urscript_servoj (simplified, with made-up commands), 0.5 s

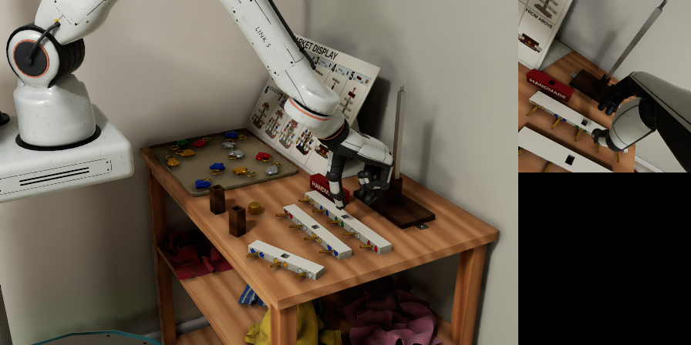R joints 39 41 105 -91 -33 77, 608 -282 78, 3 9 -100, 100 4 4, 43, tips 21 34 177, 33 98 178, 9 99 178, -14 57 94, -30 55 84. Torso joints 567. Camera -146 -1335 726, 41 81 -42, 89 -45 -1
servoj([0.6839, 0.7134, 1.8321, -1.5947, -0.5761, 1.3489])
rq_move(175)
set_thumb([0.021, 0.034, 0.177])
set_index([0.033, 0.098, 0.178])
set_middle([0.009, 0.099, 0.178])
set_ring([-0.014, 0.057, 0.094])
set_little([-0.030, 0.055, 0.084])
set_torso([0.567])

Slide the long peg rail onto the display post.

servoj([0.6804, 0.7455, 1.8083, -1.6369, -0.5416, 1.3761])
set_index([0.033, 0.098, 0.179])
